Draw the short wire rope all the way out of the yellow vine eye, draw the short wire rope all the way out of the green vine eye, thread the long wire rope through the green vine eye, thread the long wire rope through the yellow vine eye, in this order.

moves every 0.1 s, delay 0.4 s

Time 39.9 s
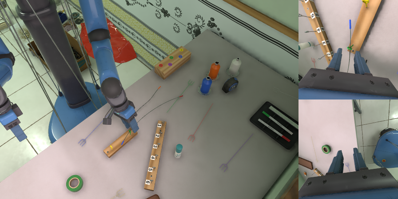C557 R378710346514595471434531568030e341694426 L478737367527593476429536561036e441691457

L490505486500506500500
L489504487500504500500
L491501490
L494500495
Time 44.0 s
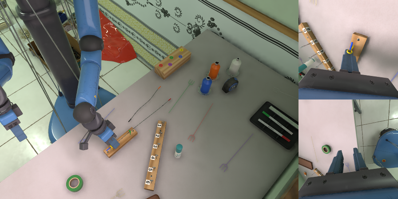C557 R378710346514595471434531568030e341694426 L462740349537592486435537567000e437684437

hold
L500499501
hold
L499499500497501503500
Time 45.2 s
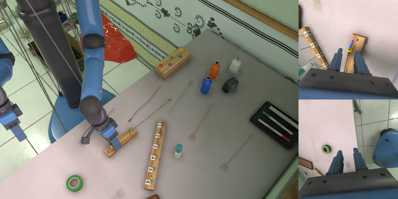C557 R378710346514595471434531568030e341694426 L461740349526593474436536567034e438686443

L492499493
L496499497
hold
L500500500
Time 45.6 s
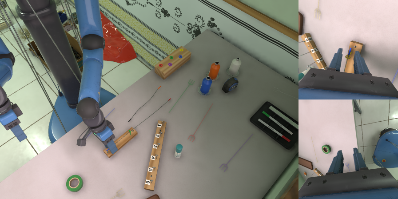C557 R378710346514595471434531568030e341694426 L456740344525593473436537567034e437684439

L500500500500500500466
hold
hold
hold
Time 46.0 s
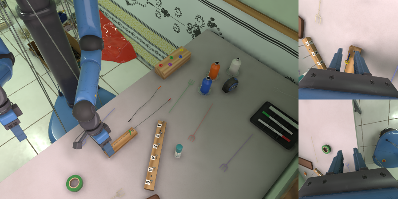C557 R378710346514595471434531568030e341694426 L455740343525593473436537567034e437684438

hold
hold
hold
hold
hold
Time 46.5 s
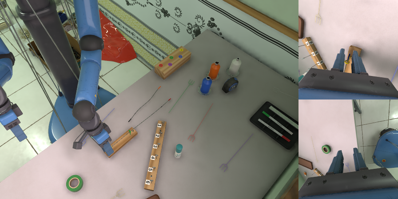C557 R378710346514595471434531568030e341694426 L455740343525593473436537567008e437684438

hold
L497500498
L494500495
L490501491
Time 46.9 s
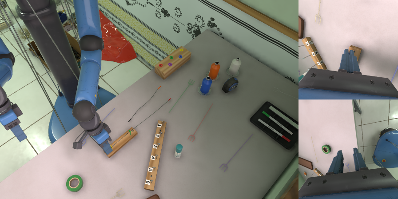C557 R378710346514595471434531568030e341694426 L455740343525593473436537567002e437684438

L486501487
L483501484
L483501484
L485501485
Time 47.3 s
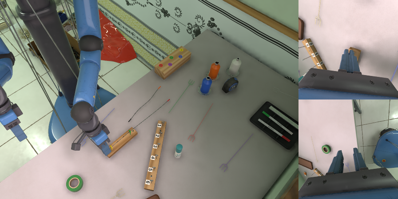C557 R378710346514595471434531568030e341694426 L452740340525593473436537567002e436683436

L487501488
L491500493
L495500496
L498500498
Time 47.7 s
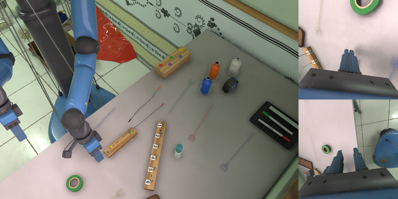C557 R378710346514595471434531568030e341694426 L445741333525593473436537567002e433678428

hold
hold
L500499500500500500532
hold
